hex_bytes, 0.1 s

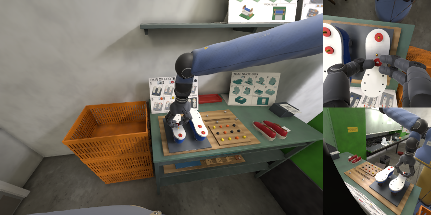R 95 490 435, 0 100 0, -99 0 -17, 10, tips 0 -17 159, 15 15 160, -15 15 160. Base. Camera 639, 0 64 77, 100 0 0

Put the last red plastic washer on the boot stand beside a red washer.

8247F780D800800800FFF800800800800800800800800800800800800
